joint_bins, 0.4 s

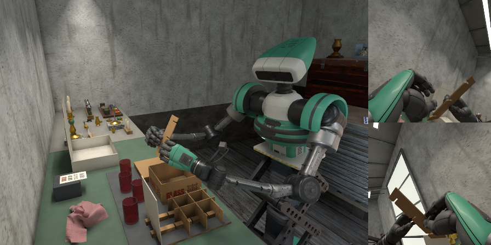R joints 33 32 -14 86 136 -41 -30, 596 -138 285, 10 99 -5, 80 -5 60, 0, tips 15 39 125, 21 54 126, 4 54 125, -13 50 122, -28 50 109. L joints 43 12 -22 80 116 -39 -23, 611 -29 295, -2 -99 -10, -79 7 -60, 15, tips 15 -32 124, 22 -62 126, 4 -62 125, -13 -62 121, -28 -64 109. Torso joints 249. Base. Camera 975 748 651, -46 -84 -29, -87 49 -2

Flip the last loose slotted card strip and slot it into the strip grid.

169 134 102 104 103 84 113 0 128 128 128 128 128 128 128 128 128 128 128 128 128 128 128 183 162 103 110 87 88 163 40 128 128 128 128 128 128 128 128 128 128 128 128 128 128 128 127 128 128 128
